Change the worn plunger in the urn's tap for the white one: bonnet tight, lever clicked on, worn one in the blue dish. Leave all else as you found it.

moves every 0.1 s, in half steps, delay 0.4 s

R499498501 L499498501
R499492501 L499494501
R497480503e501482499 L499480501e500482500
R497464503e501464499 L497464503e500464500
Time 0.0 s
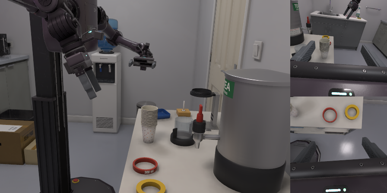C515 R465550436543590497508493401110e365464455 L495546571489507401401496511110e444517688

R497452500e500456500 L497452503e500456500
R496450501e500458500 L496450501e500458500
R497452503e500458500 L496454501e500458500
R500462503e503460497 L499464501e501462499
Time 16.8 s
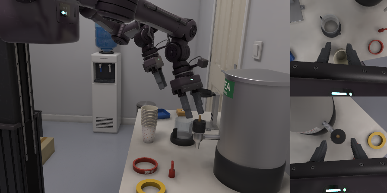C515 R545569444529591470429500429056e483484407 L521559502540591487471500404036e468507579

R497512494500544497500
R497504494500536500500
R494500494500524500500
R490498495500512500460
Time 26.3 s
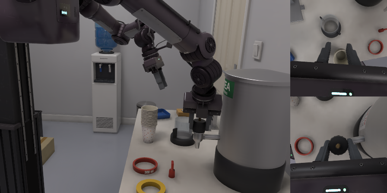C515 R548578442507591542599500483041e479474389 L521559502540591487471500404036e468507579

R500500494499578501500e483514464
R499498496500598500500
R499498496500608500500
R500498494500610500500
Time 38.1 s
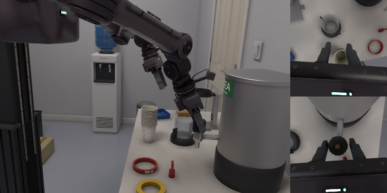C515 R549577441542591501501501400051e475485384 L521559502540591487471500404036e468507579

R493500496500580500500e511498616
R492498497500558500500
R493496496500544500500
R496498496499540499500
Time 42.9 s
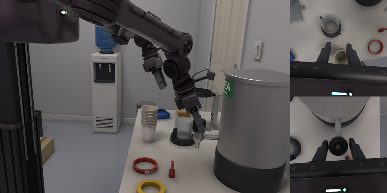C515 R549577441542591495488501401050e476486386 L521559502540591487471500404036e468507579

R492500497499566501500
R494496497500548500500
R493498496500540500500
R496498496500536500460
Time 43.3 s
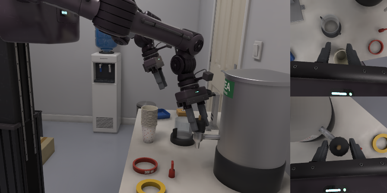C515 R549577440529591469427501432050e481492408 L521559502540591487471500404036e468507579

R493498498500524500460
R492496497499510499460
hold
R493498493
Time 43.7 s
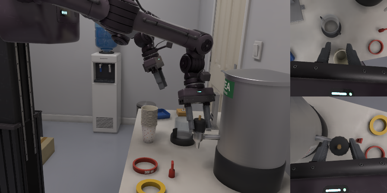C515 R548577440512591460404500472050e482491427 L521559502540591487471500404036e468507579

R499498493501500499490
R499498493501500499490
R500498494501488499490
R500496494501472499500
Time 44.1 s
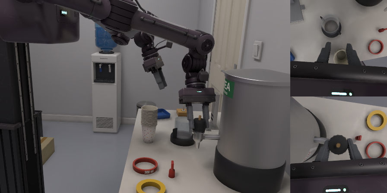C515 R548577441508590458402500480040e480490436 L521559503540591487471500404036e468507579

R500496494501464499500
R500496494501462499500
R503496494501452499500
R504496496501434499500
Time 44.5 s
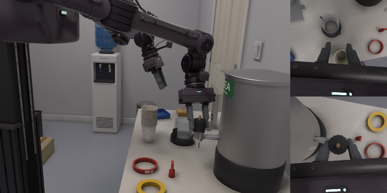C515 R548577441511591459404499473040e481490433 L521559503540591487471500404036e468507579

R504494496501418499500
R506494497501406499500
R506494500501396499500
R504492502501390499500
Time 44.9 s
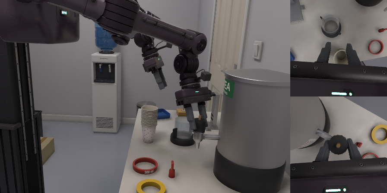C515 R548577441524591465418499442040e482491417 L521559503540591487471500404036e468507579

R504492502501388499500
R503492503501388499500
R501490504501388499500
R500490506501388499500e502466493
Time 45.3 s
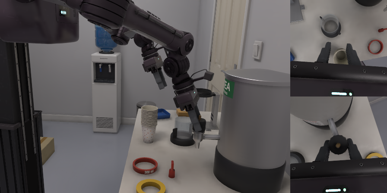C515 R548577441540591486469499405040e479487394 L521558502541591487471500404036e468507579

R497490506503388500500e516468520
R497490506503398500500
R497488506503414500500
R497488506503446500500
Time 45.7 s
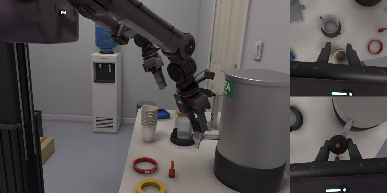C515 R548577442533591525560500420040e474480381 L521559502540591487471500404036e468507579

R498488504503478500500
hold
R498488504
R496498501500500500500
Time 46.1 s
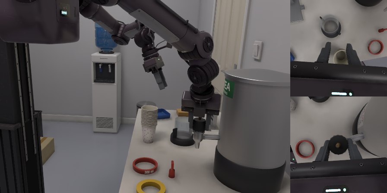C515 R548577442509591541598500479040e478475387 L521559502540591487471500404036e468507579

hold
hold
hold
R497498500
hold
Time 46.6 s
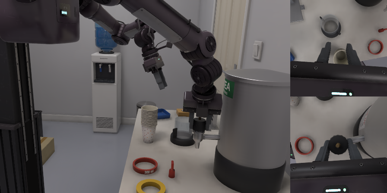C515 R548577442507591541599500483040e479474389 L521558502540591487471500404036e468507579

hold
hold
hold
R497498500500500500510
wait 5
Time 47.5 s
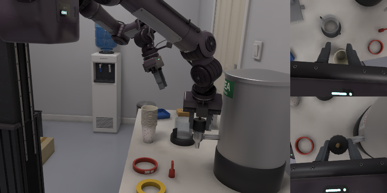C515 R548577442507591541599500483040e479475389 L521559502540591487471500404036e468507579

R497498500503516500500
R499498501503548500500
R500498500500578500500
R501498499500598500500
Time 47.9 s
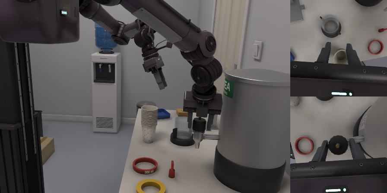C515 R548577442507591541599500483050e479475389 L521559502540591487471500404036e468507579

R502498496500608500500
R500498494500610500500
R502498496499612499500
R502500496499612499500
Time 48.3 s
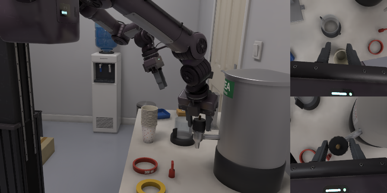C515 R548577443524591535582500443050e476477383 L521559502540591487471500404036e468507579

R500500494500610500500e529532580
R497498494499610501500
R494498494499606501500
R492500494499598501500
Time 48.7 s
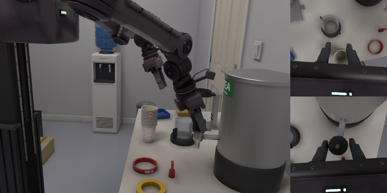C515 R549577442542591505511500401050e475483383 L521559502540591487471500404036e468507579

R493500496499590501500e514504622
R492498497500570500500
R494496497499548499500
R493498496500540500500
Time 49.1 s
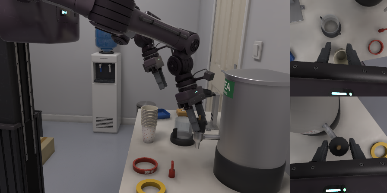C515 R549577441532591473435500424050e480491402 L521559502540591487471500404036e468507579

R494498497500538500460
R494498497500526500460
R492496497499510499460
hold
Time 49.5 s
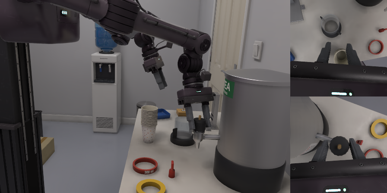C515 R548577440515591461407500464050e482491423 L521559503540591487471500404036e468507579

R494498494500500500460
R497498494500500500490
R497498494501500499490
R500496494501490499490
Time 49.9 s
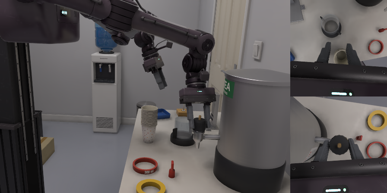C515 R548577441509590458402500479040e481490435 L521559503540591487471500404036e468507579

R500496494501474499500
R502496496501464499500
R502496496500462500500
R502496496501454499500
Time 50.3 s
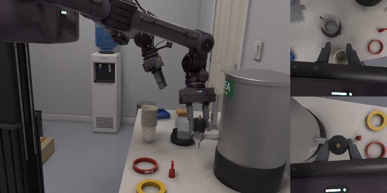C515 R548577441509590458402500479040e480490436 L521559503540591487471500404036e468507579

R503496497501432499500e495504405
R503494497501416499500
R504494499501404499500e480492389
R506492500501394499500
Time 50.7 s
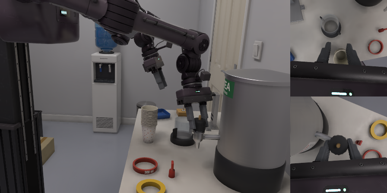C515 R548577441519591462412500453040e482491422 L521559502540591487471500404036e468507579

R504492502501388499500
R503492503501388499500
R501492504501388499500
R501490504501390499500
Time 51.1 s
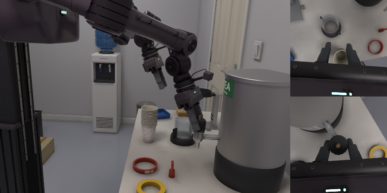C515 R548577441538591482459499409040e480491399 L521559502540591487471500404036e468507579

R500490506501388499500
R497490506501388499500
R497490506503398500500
R496490504501414501500
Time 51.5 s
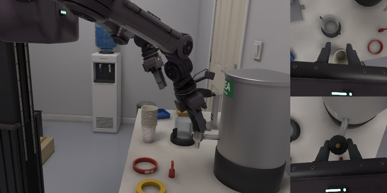C515 R548577442538591517542499409040e474484381 L521558502540591487471500404036e468507579

R497492503501444499500
hold
R494496500500496497500
hold
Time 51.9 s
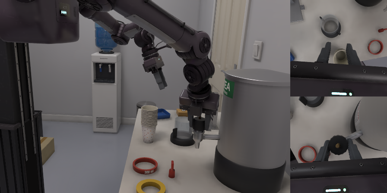C515 R548576442514591540594501467040e476478383 L521559502540591487471500404036e468507579

R496498498500500500500
hold
hold
R496492498
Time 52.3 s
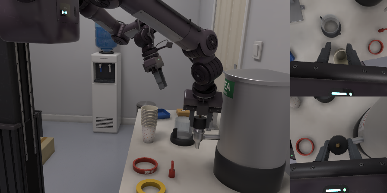C515 R548575443507590542599500483040e479476388 L521559502540591487471500404036e468507579

R496482498 L497498497500500500494
R497462497 L500498486500504500500e514496489
R497442497 L508498470500506500500e529490481
R497432497 L520498445500510500500e549484465
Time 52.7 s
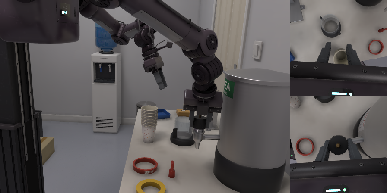C515 R548575443507590542599500483040e479476388 L521559502540591487471500404036e468507579

R496432498 L528500422500516500500e564476445
R493448487500508500500 L534500408501518501500e571468435
R488468476500518500500 L534500402501518501500e570462428
R479488454501530501500 L534500402500520500500e556474425
